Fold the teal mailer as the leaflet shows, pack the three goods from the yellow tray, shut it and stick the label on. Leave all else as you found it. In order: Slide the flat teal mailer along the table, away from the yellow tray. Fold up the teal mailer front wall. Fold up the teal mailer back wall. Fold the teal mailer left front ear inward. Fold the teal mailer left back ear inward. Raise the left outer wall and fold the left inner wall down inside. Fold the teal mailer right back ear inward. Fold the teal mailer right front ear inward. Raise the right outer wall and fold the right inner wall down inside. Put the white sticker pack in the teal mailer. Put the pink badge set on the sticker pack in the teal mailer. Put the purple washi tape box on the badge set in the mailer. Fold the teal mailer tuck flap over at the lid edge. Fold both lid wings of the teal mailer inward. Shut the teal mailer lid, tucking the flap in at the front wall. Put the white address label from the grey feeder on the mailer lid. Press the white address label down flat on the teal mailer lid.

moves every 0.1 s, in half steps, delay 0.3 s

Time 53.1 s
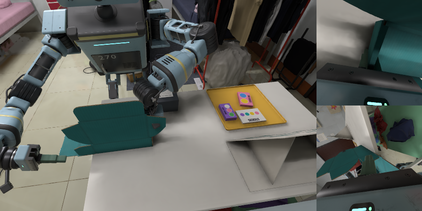C546 R416634317591540514460592501000e351616385 L488646354500600499401500487009e542570405

R507508548488518509500
R492502554485522506500e414518553
R506500555478526516500
R523498553471526528500
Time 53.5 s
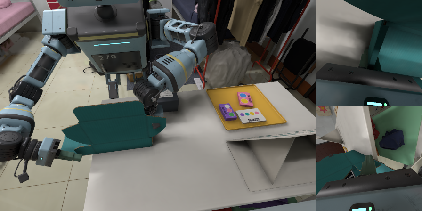C546 R426639322583556505444583492000e347619388 L488646354500600499401500487009e542570405

R541498546471518548500e495458481
R556498532474510571500e560440435
R563496513476508587500e619434412
R562496497477506593500e663428415
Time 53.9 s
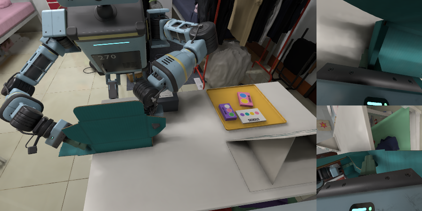C546 R427639334574565480433574491000e332620397 L488646354500600499401500487009e542570405

R555494487479502577500e652432439
R543494477489500544500e604450469
R528498473498500516500e557474488
R518500476
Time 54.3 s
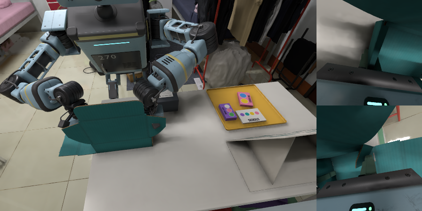C546 R440640338524589462403521486000e354607381 L488646354500600499401500487009e542570405

R511500486500500500500
R506500492
R495492506
R479478524
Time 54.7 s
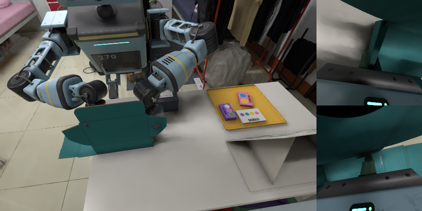C546 R446639333506590457401500486000e369600377 L488646354500600499401500485009e542570405

R474476528
R486488515
R498498503
hold
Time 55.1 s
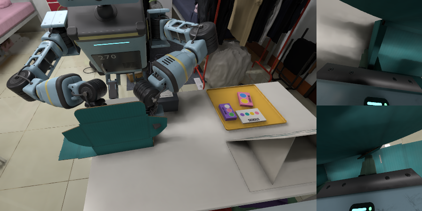C546 R445637335506590457401500486000e368599377 L488646354500600499401500485009e542570405

hold
R481468505504500488500
R462440511511500478500
R449442524520500480500
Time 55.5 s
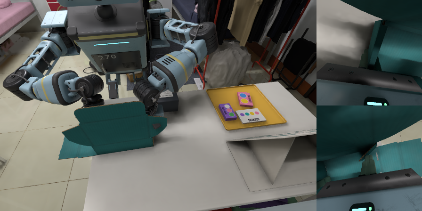C546 R443635337506590457401500486000e365599377 L488646354500600500401500486009e542570405

R449464547530498487500e443490512
R445484596543496503500e454488511
R440496638552494514500e457476510
R452504632542494517500e463470509
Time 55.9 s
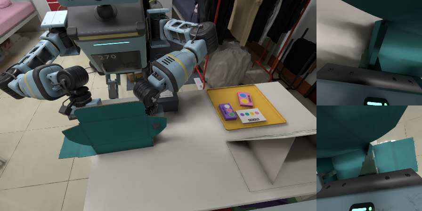C546 R436626340516592465402512487000e356597379 L488646354500600500401500486009e542570405

R472514599529496512500e478474506
R492552560515498506500e489502504
R501584521
R488570489
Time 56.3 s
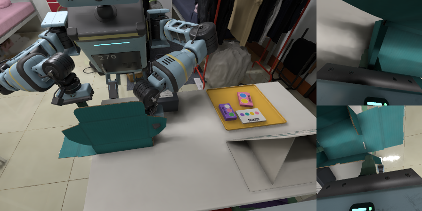C546 R425624364511599495401511487000e346593381 L488646355500600500401500486009e542570405

R476564462
R477564435
R500506493502500501510 L500508490500500500500
R503510520503502502505
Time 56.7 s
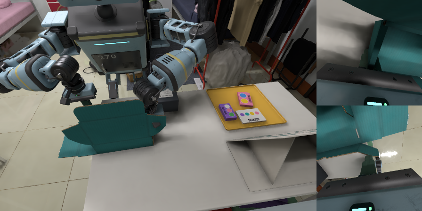C546 R423631371510599499401510486000e343594383 L488646355501600499401501485009e542570405

hold
R499502502
R499496502499500502500 L500500500
R500498500
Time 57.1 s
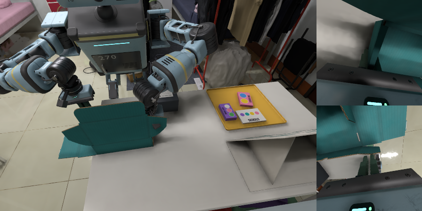C546 R423631368511599499402511485006e343594383 L488647354500600500401500485009e542570405

hold
hold
hold
hold
